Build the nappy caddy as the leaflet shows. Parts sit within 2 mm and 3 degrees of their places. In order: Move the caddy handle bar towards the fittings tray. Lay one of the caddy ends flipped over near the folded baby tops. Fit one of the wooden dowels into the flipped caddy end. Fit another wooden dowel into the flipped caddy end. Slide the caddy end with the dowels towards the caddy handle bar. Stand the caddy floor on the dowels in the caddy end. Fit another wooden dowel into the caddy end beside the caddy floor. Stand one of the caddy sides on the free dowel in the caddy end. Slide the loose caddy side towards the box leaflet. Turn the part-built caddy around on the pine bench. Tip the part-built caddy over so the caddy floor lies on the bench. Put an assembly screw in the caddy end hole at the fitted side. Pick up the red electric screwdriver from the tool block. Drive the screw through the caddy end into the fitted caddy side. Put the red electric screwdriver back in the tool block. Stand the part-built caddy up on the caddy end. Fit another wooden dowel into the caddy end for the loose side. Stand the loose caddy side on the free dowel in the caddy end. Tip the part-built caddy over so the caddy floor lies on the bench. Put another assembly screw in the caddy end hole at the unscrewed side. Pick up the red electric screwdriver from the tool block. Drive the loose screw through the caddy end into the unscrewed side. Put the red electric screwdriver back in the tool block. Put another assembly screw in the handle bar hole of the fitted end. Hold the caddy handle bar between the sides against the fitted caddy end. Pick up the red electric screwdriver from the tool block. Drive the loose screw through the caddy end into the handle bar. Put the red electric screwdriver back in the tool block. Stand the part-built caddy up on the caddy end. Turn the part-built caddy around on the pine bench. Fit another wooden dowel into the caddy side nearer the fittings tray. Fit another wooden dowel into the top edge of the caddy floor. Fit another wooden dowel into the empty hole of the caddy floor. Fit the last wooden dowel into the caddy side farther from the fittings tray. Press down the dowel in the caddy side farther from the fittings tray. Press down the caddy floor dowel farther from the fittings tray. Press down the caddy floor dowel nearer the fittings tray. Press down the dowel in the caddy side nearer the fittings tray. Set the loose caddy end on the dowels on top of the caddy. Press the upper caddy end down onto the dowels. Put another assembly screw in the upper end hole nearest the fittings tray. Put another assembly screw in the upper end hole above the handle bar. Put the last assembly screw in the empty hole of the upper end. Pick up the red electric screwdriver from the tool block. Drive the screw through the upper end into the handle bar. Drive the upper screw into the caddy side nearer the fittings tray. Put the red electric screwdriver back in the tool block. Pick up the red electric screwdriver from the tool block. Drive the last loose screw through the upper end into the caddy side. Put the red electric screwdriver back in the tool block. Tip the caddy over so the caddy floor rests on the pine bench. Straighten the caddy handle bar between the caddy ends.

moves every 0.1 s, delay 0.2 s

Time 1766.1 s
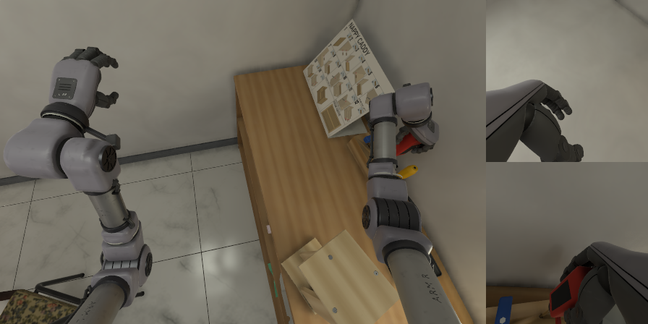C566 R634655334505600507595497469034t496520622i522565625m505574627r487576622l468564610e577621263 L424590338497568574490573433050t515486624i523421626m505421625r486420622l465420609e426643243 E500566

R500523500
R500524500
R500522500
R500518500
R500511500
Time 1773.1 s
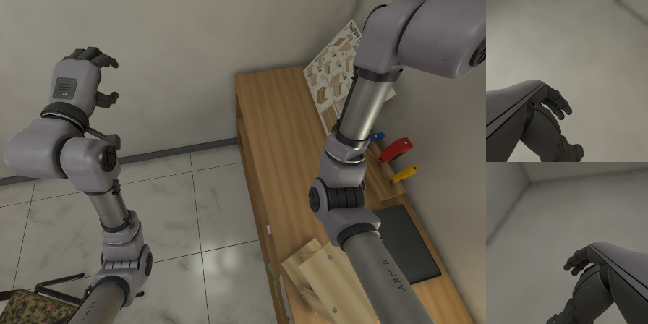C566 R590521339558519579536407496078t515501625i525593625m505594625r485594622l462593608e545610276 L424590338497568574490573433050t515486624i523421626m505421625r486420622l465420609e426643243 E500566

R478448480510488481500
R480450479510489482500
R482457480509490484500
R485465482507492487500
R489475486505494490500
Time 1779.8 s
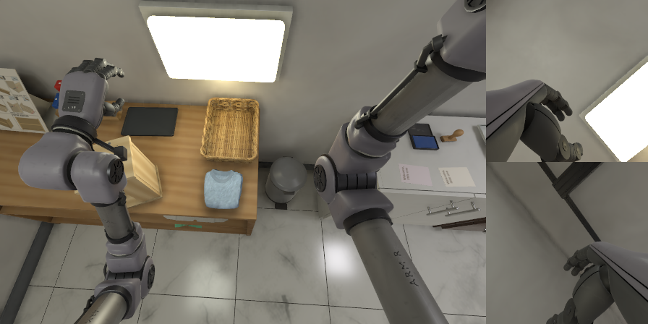C566 R573488324531481593494402482078t515501625i525593625m505594625r485594622l462593608e545600281 L427597333500561579487578439042t515482624i523425626m505425625r487424622l466424609e429649231 E500566

R499529503492498501500 L510522464514503499500t500490498i500506499m500503499
R500530504492498501500 L506518464514501499500t500499500i500501500m500501500
R499530504492498500500 L503516467513500498500t500495499i500503499m500502499
R500530503491498500500 L501512471512499498500t500503501i500498500m500500501
R499530503491498500500 L499509476510498499500
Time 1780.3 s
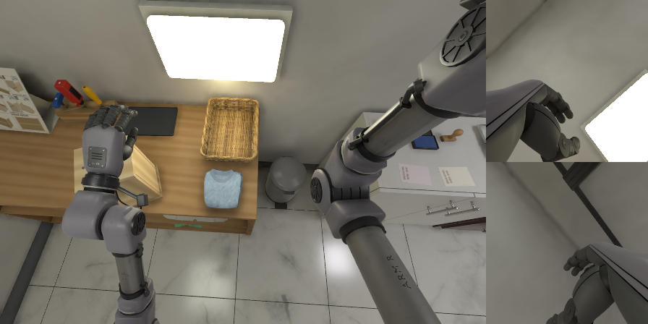C566 R572503326528494596495400495078t515501625i525593625m505594625r485594622l462593608e546609277 L432607316504540591487591460033t515476624i523429625m505428625r487428622l466426609e434654196 E500566

R500530504492497501500 L498507482508498499500t500503501
R500531504492497501500 L498507485506498499500
R500530503491497501500 L497506487505498499500
R499530503491498500500 L496505488505498499500
R499530504491498500500 L496506490504498499500
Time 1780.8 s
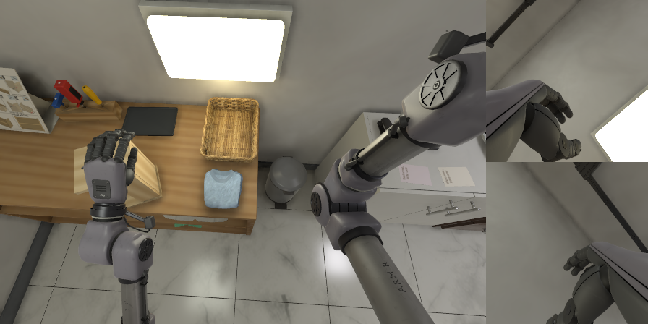C566 R572519328523509597496401510078t515501625i525593625m505594625r485594622l462593608e548617271 L431610306501527596490596473036t515479625i523428625m505428626r487428622l466426609e436651180 E500566

R499531504492498500500 L496506490504498499500
R500530504492498500500 L497506490504497499500
R500530503492497501500 L496506490505497499500
R500529503491497501500 L495506491505497500500
R500530504491498500500 L495507491504497500500
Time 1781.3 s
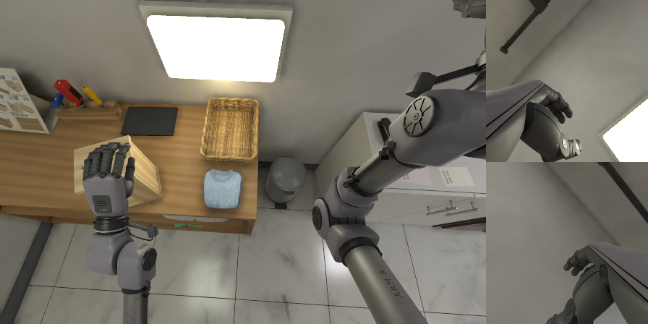C566 R572535330519523595496403524078t515501625i525593625m505594625r485594622l462593608e551626265 L428613301497520598493598480036t515479625i523428625m505428626r487428622l466426609e437649173 E500566

R499531504491498500500 L494509491504497499500
R500531504492498500500 L494509491504497499500
R500529504492498501500 L493509492504496499500
R500530504492497501500 L493510492503496499500
R500530504491497500500 L492511492503496499500
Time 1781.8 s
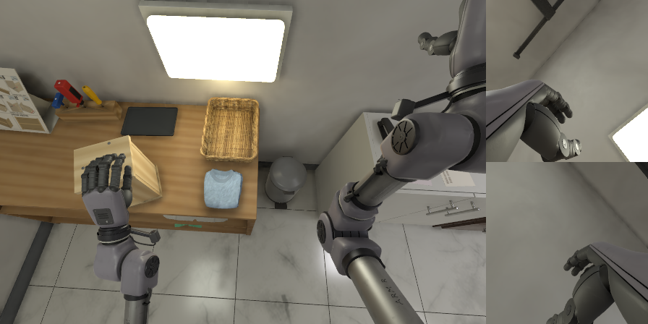C566 R571552331515537592496408538078t515501625i525593625m505594625r485594622l462593608e554633258 L425617297492512599495599487036t515479625i523428625m505428626r487428622l466426609e436646167 E500566

R499531504491498500500 L491512492503496499500
R499530504492498501500 L490514493504495499500
R499530504492497501500 L489516493504494499500
R500530504492497500500 L484525491504491498500
R500530504492498500500 L477533491504488498500
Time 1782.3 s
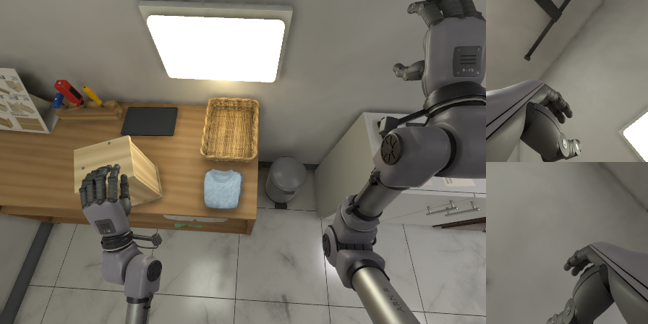C566 R571568333511550586495414551078t515501625i525593625m505594625r485594622l462593608e559638250 L420623293484506599498600493036t515479625i523428625m505428626r487428622l466426609e434645164 E500566

R500529503492498500500 L469542493504486498500
R499527503492498500500 L463547495504484499500
R500524504493498500500 L460549499503483499500
R500522504494498501500 L458548502501482500500
R500519503495499501500 L459542505500483500500
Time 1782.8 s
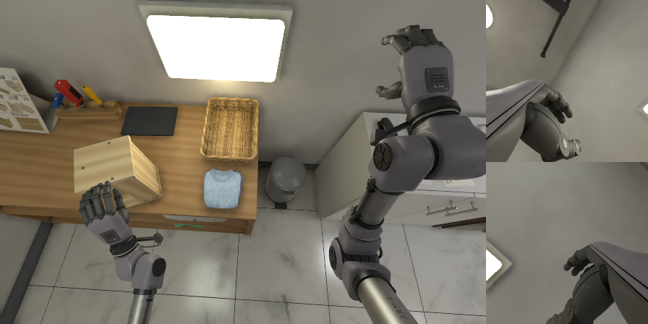C566 R571582335507561579493422562078t515501625i525593625m505594625r485594622l462593608e562642244 L403644289461500592502600501036t515479625i523428625m505428626r487428622l466426609e429646168 E500566

R500515501496499500500 L462535506499485501500
R499512501496499500500 L468525506499488501500
R500509501497499500500 L476518505498491500500
R500505501 L487509503499495500500
hold
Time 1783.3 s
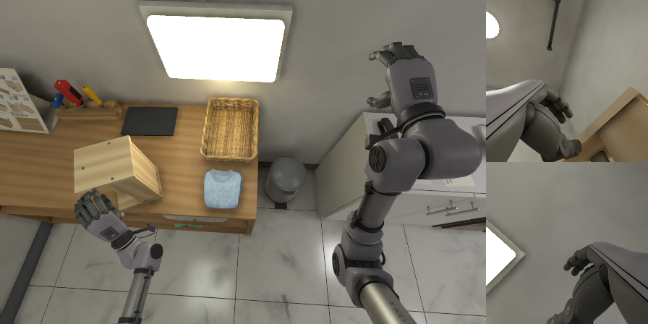C566 R570590336505567574492426567078t515501625i525593625m505594625r485594622l462593608e564643241 L384660291441499581500600501036t515479625i523428625m505428626r487428622l466426609e422649180 E500566

hold
hold
L494500508
L487500516
L482499522500499500500
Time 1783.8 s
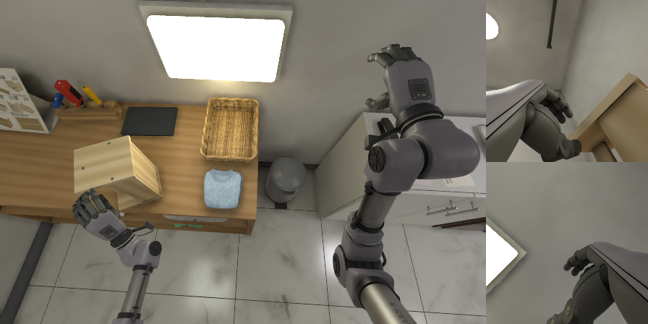C566 R571591336505567574492427568078t515501625i525593625m505594625r485594622l462593608e564643240 L382661293440500580500600500036t515479625i523428625m505428626r487428622l466426609e421650182 E500566

L483500522
L486501518
L489500514
L494500507
hold
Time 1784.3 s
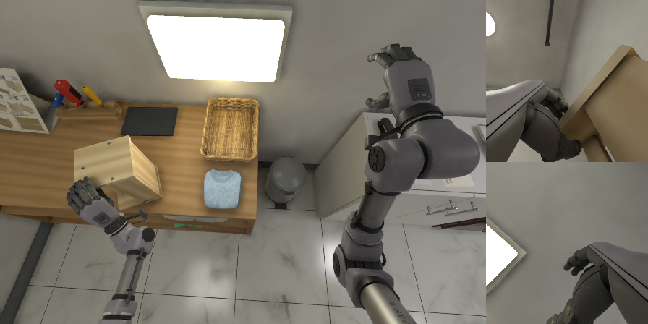C566 R571591336505567574492427567078t515501625i525593625m505594625r485594622l462593608e564643240 L375661302439500579500600500036t515479625i523428625m505428626r487428622l466426609e416650192 E500566

hold
hold
Lt500497500i500501501m500503500r500502500l500502500
Lt500494500i500504501m500506500r500505500l501505500
Li500505500
Lt500495500i499507500m500506500r500505500l501505500
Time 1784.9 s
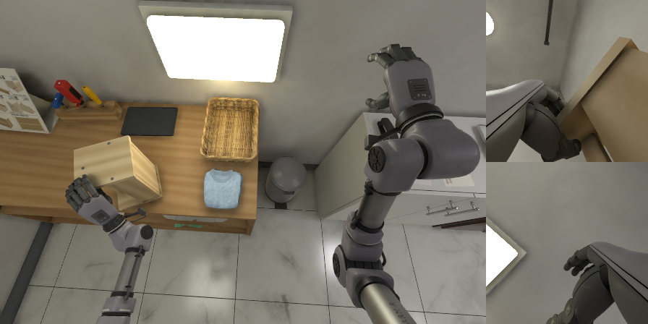C566 R571591336505567574492427567078t515501625i525593625m505594625r485594622l462593608e564643240 L374661303439500579500600500032t515476625i523429626m505431626r487429622l467428609e416650192 E500566

Lt500495500i499507500m500506500r500505500l501505500
Lt500495500i499506500m500506500r500505500l501505500
Lt500495500i499507500m500506500r500505500l501505500
Lt500495500i499507500m500506500r500505500l501505500
Lt500495499i499507499m500501499r500505500l501505500
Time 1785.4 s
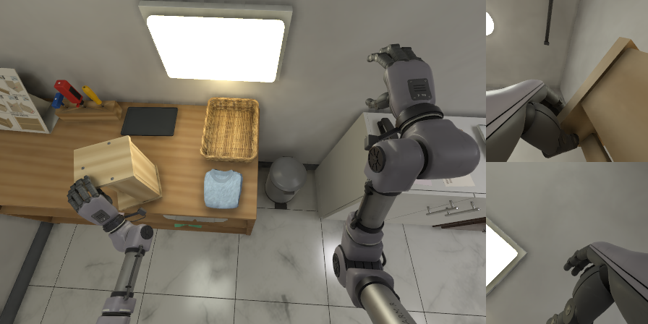C566 R571591336505567574492427567078t515501625i525593625m505594625r485594622l462593608e564643240 L374661303439500579500600500015t515469625i522439626m505439626r488437622l468436609e416650192 E500566

Lt500492498i499507498m500504498r501506500l501506500
Lt503474489i499515493m500509495r501508500l502508500
Lt506459477i498524488m500514493r501507497l501506500
Lt507454472i498526486m500515493r501509496l500505499
Li498526487r501510496l501506498
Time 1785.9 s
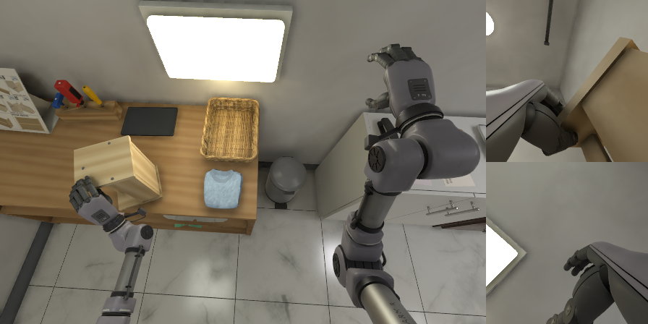C566 R571591336505567574492427567078t515501625i525593625m505594625r485594622l462593608e564643240 L374661303439500579499600500009t515466624i521442625m505442625r488442623l470443610e416650192 E500566

Lr501508497l500507498
Ll500505498
Lr501509496l500505499
L499501500
L491501501500503499500l500504499
L481501501500506499500l500505498
L473500502501508499500l500506498
L470500503501508499500l500505499
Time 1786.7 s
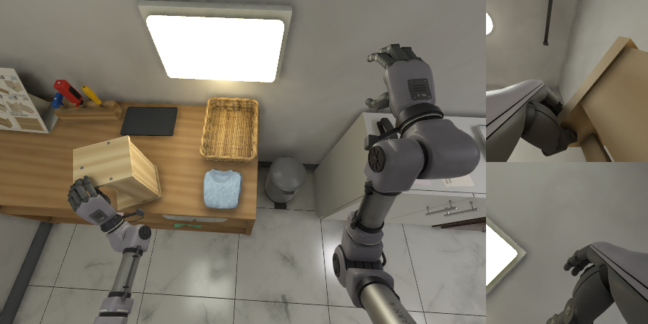C566 R571591336505567574492427567078t515501625i525593625m505594625r485594622l462593608e564643240 L371661303442500582499600499008t515465624i521442626m505442625r488442622l470442610e412649192 E500566

L470500503501508499500l499504499
L471500503500507499500l499505499
L471500503500507499500l499505498
L470501503500507499500t508456473l499505499
L470501504501507499500l499504499
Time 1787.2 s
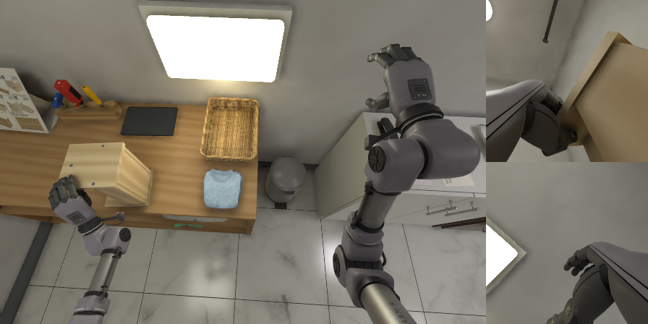C566 R571591336505567574492427568078t515501625i525593625m505594625r485594622l462593608e564643240 L358661305455500589499600499008t515465624i521442625m505442626r488442622l470443610e401645195 E500566

L471501504500507499500l499503499
L474500504500507499500l498503499
L478500503500505499500r501510495l498501500
L486500502
L493500502500500499500
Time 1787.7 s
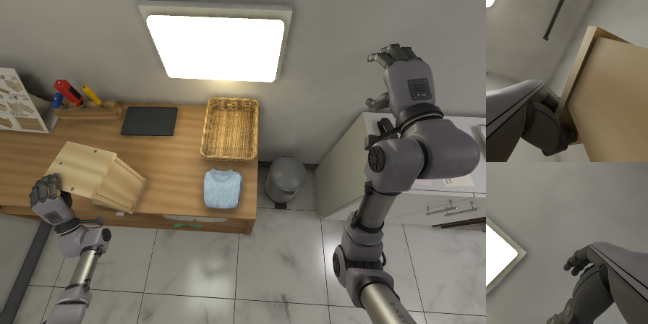C566 R571591336505567574492427567078t515501625i525593625m505594625r485594622l462593608e564643240 L346661306468500595500600500009t515465624i521442626m505441626r488442622l470446608e395642203 E500566

Lr501509496l500501500
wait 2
L498500500500499500500
L498499500
L498499501500497500500
L498499501500495500500
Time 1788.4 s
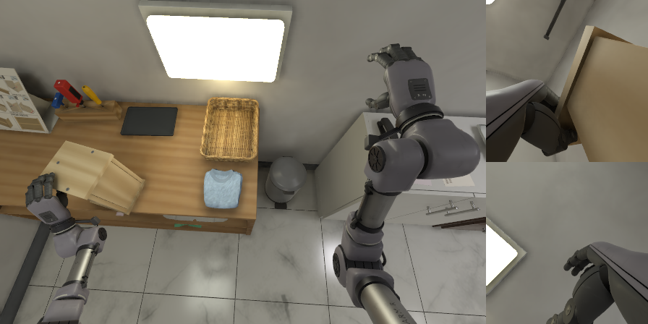C566 R571591336505567574492427567078t515501625i525593625m505594625r485594622l462593608e564643240 L345661306469500595500600500009t515465624i521442626m505441626r488442622l471446609e394642204 E500566

L499499502500494499500
L499499502500493499500
L499499502500493500500
L499499502500493500500
L500499502500493500500
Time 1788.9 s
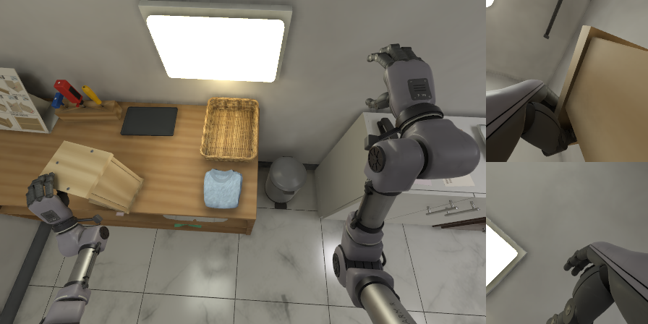C566 R571591336505567574492427567078t515501625i525593625m505594625r485594622l462593608e564643240 L345661307461500592500600500009t515465624i521442625m505442626r488442622l471446609e395642203 E500566

L500499502500493500500
L500499502501493499500
L500499502501493499500
L500499502500493500500
L500499502500493500500
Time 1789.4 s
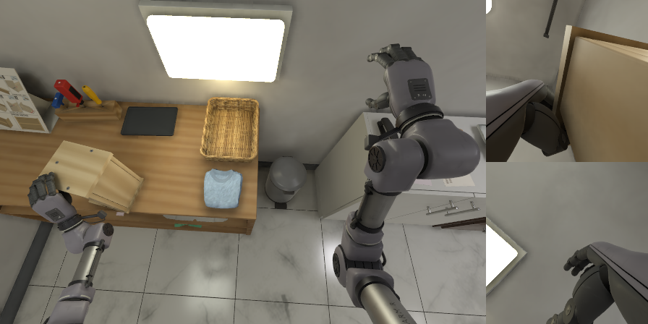C566 R571591336505567574492427567078t515501625i525593625m505594625r485594622l462593608e564643240 L345661307451500587500600500009t515465624i521442625m505442626r488442622l471446609e397643203 E500566

L499499502500494500500
L499499502500493499500
L499499502500493499500
L500499503500493500500
L499499503501493500500
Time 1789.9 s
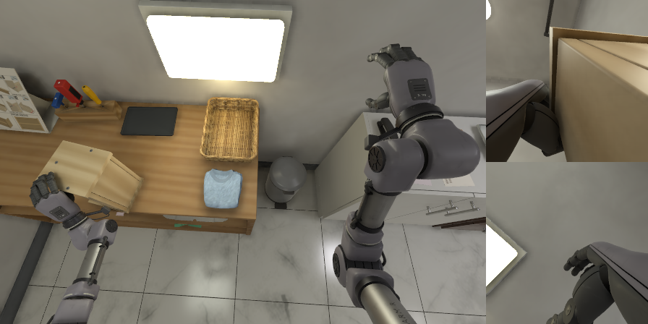C566 R571591336505567574492427568078t515501625i525593625m505594625r485594622l462593608e564643240 L345660307442501582500600499009t515465624i521442625m505442626r488442622l471446609e398644203 E500566

L499499503501492500500
L499499503501492500500
L499499502500492499500
L498499502500492499500
L498499502501492500500
